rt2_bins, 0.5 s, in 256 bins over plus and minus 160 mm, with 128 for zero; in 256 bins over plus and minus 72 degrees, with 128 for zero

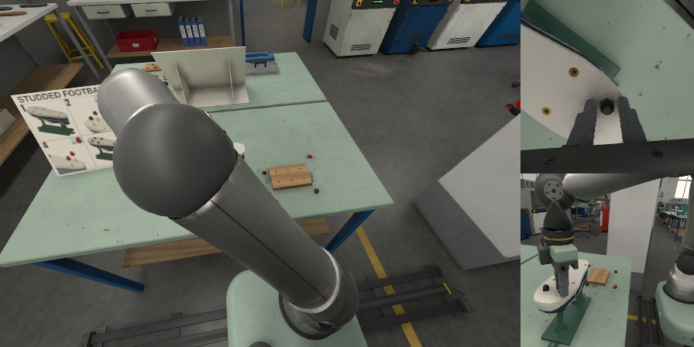R 453 339 180, 0 1 -100, -68 73 1, 25. Camera 6 138 631, 60 -10 -79, -16 -99 0

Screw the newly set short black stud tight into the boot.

0 128 128 128 128 128 221 198
